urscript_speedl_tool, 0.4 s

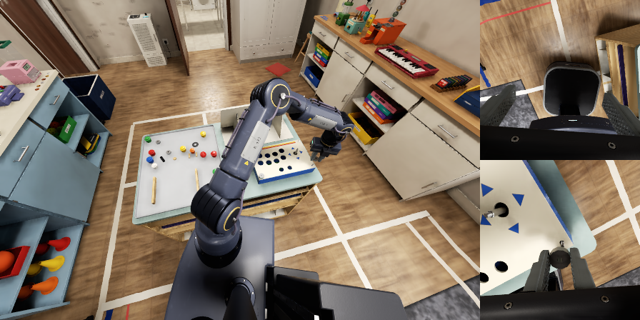R 364 641 432, 0 100 0, 98 0 -21, 25. L -467 378 -148, 0 100 0, 12 0 99, 110. Base. Head -83 57. Camera 755, 0 83 55, 100 0 0

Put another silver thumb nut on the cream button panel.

speedl(in_tool([0.001, 0.003, 0.000, 0.00, -0.01, -0.01]), a=5) # right
rq_move(255) # right
speedl(in_tool([0.000, 0.000, 0.000, 0.00, 0.00, 0.00]), a=5) # left
rq_move(0) # left
set_base([0.000, 0.000, 0.000])
set_head([0.00, 0.00])
